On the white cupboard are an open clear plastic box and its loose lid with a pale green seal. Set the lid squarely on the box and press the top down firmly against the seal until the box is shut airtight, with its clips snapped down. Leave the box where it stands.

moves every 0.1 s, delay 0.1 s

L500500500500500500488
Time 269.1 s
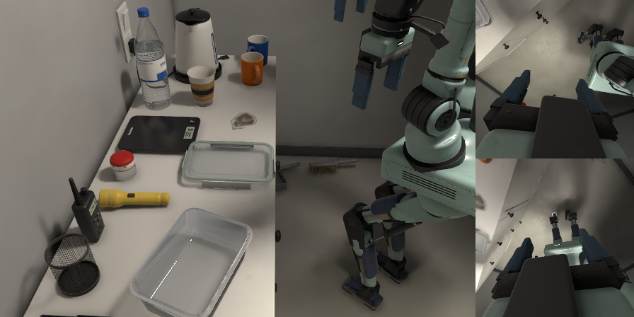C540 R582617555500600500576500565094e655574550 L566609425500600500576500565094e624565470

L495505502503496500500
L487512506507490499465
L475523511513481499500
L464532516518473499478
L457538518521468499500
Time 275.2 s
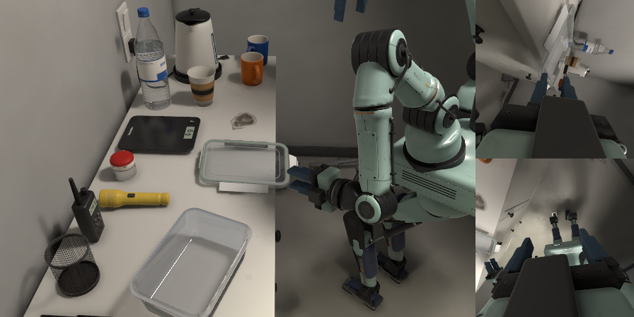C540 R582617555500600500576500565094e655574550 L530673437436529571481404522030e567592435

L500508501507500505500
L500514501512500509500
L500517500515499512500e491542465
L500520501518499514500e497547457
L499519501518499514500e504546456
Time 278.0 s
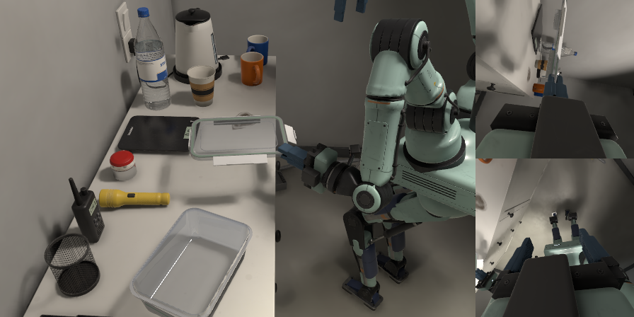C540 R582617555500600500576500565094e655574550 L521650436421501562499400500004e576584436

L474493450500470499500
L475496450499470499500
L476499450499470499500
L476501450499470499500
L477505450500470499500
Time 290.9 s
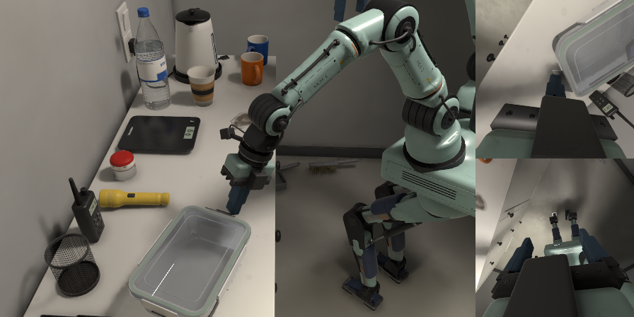C540 R582617555500600500576500565094e655574550 L494667402467593482419463455000e572582447

hold
L499501498
L502492503
L504485508
L504486508
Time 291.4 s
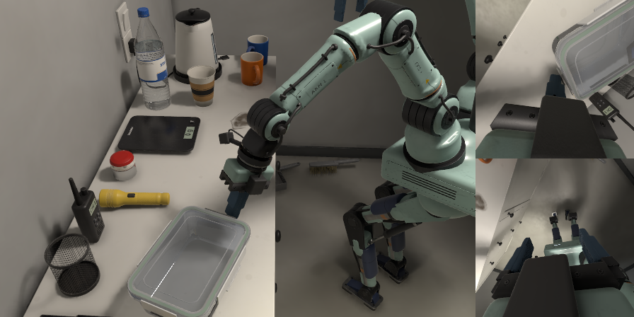C540 R582617555500600500576500565094e655574550 L494666402467593482419463455000e572582447

L502492505
hold
hold
hold
L505485502
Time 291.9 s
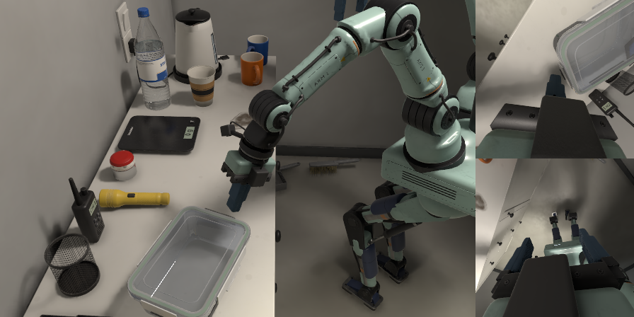C540 R582617555500600500576500565094e655574550 L494664403467593482419463455000e573581448

L510471504500500500540
L516460506499500500540
L521460508500500500540
L524463509500500500540
L526466510500500500540
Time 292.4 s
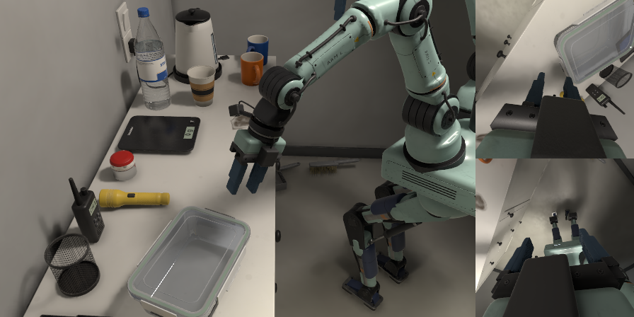C540 R582617555500600500576500565094e655574550 L501649406467593482419462455070e582575454

L524473509500500499524
L519480507
L511489504
hold
hold
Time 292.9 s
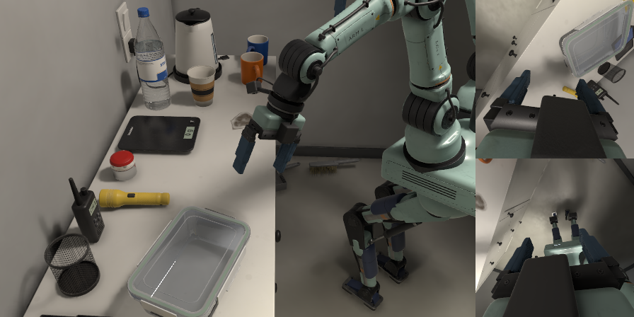C540 R582617555500600500576500565094e655574550 L508641408467593482419463455094e589571459

hold
hold
hold
hold
hold
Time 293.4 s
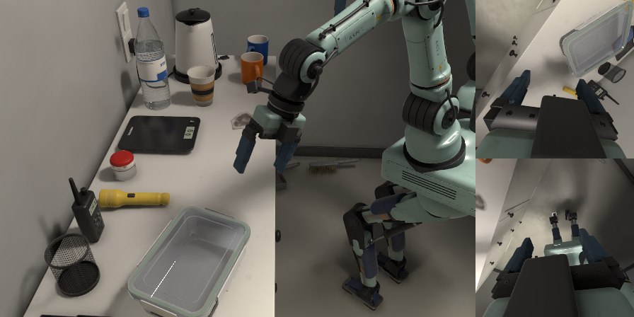C540 R582617555500600500576500565094e655574550 L508641408468593482419463455094e588571459

hold
hold
hold
hold
hold
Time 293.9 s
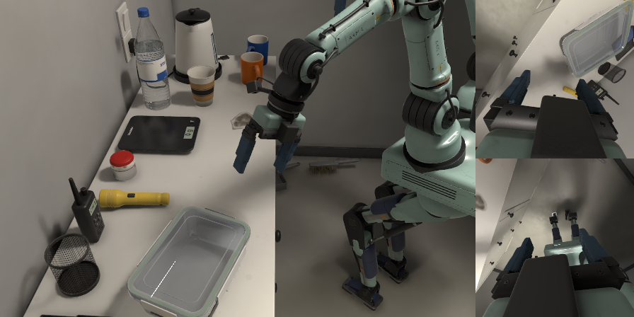C540 R582617555500600500576500565094e655574550 L508641408468593482419463455094e588571459

done
